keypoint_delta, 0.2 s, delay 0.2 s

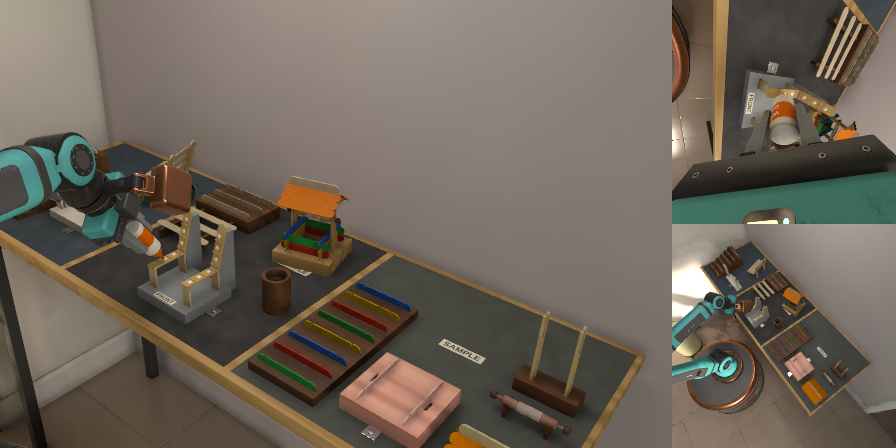R -316 604 1026, 35 82 46, 4 -50 86, 31. Camera 735, 2 48 88, 100 -4 0

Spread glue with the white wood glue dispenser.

R487501483499499503499504496
